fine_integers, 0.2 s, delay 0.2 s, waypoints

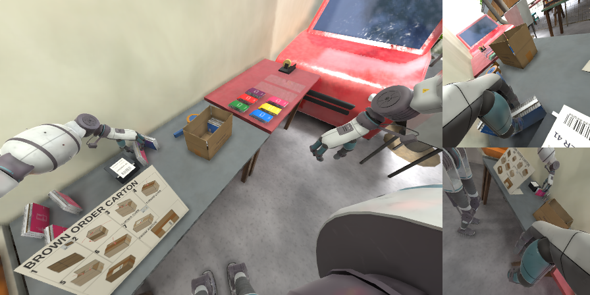R 347 -529 272, -7 -24 -97, 36 90 -25, 37, tips 21 29 153, 29 86 154, 6 86 154. L 747 323 93, 0 0 -100, -29 96 0, 25, tips 22 -37 152, 29 -82 154, 6 -83 154. Base. Head -14 52. Camera 118 -19 770, 60 -15 -78, -25 -97 0
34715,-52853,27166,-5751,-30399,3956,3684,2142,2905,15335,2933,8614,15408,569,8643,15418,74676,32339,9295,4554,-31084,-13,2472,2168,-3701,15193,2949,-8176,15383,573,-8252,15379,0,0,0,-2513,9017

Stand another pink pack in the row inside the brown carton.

34703,-52838,27145,-5750,-30399,3954,3672,2168,2944,15333,2930,8622,15406,572,8652,15415,74745,32214,16385,4558,-31087,-9,975,2368,-5515,14680,2918,-6757,14973,604,-7659,15131,-12,36,-7,-2532,9021
